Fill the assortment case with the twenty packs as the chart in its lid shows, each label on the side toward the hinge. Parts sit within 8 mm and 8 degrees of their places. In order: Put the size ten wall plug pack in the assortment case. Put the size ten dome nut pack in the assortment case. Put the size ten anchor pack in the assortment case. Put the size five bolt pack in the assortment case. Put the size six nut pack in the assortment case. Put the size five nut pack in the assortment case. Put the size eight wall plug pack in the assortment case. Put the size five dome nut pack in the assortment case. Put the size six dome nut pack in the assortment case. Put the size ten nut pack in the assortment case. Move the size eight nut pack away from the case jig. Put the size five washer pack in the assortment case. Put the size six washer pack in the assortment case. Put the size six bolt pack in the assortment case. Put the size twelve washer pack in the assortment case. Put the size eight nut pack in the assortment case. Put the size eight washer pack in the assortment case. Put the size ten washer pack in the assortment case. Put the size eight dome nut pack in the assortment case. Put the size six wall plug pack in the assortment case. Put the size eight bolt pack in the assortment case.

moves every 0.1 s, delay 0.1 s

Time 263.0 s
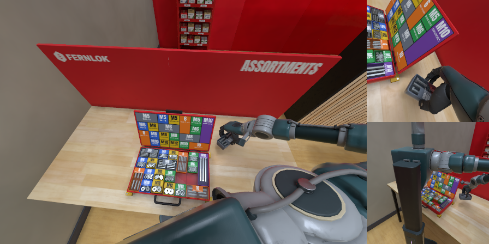C555 R560645325505600492437509577048t515515624i524578625m506578625r490542557l478541551e621547266 E480555

R497495477500473500500e496480504
R496496476500473500500e498488500
R493497473500471500500
R491498470500468501500
R488500468500466502500
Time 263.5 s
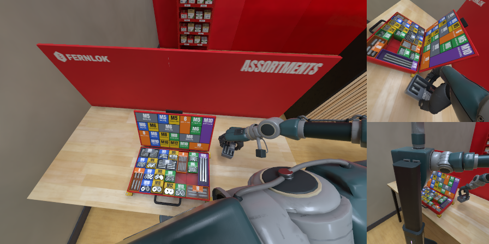C555 R559643313509599496407510536048t515515624i524578625m506578625r490542556l478542551e620538266 E480555

R485501469500465502500
R481502471500465502500
R477503473500466502500
R473504475500466502500
R469505477500465502500
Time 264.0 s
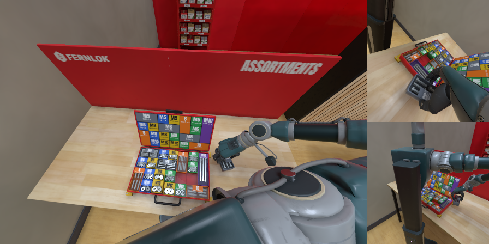C555 R550645298507600501404507474048t515515624i524578625m506578625r490542556l478542551e620543269 E480555

R464506479499465501500
R460506481499466501500
R457506482499466501500
R455507483499466501500
R452508484499466502500e457550546
